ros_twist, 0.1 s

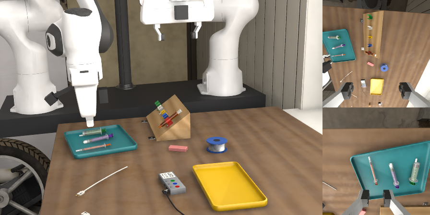R 532 -195 825, 0 2 -100, -100 7 0, 24. L 481 64 1027, 0 0 -100, 0 100 0, 80. Camera 1642 -246 1162, -94 21 -27, 22 97 -3

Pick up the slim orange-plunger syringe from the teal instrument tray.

right_twist: {linear: {x: 0.023, y: 0.027, z: -0.077}, angular: {x: -0.05, y: -0.06, z: 0.59}}
right_gripper: {position: 0.024}
left_twist: {linear: {x: 0.000, y: 0.000, z: 0.000}, angular: {x: 0.00, y: 0.00, z: 0.00}}
left_gripper: {position: 0.080}
